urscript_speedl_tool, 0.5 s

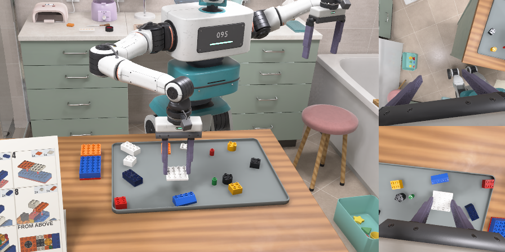R -1 765 1140, 1 100 0, -99 0 -11, 57. L 501 541 1601, 0 100 0, -87 0 -49, 128. Base. Camera 838, 2 48 88, 100 -5 0

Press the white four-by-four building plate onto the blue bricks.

speedl(in_tool([-0.092, 0.198, -0.003, 0.00, 0.01, -0.04]), a=5) # right
rq_move(162) # right
speedl(in_tool([0.000, 0.000, 0.000, 0.00, 0.00, 0.00]), a=5) # left
rq_move(0) # left
set_base([0.000, 0.000, 0.000])
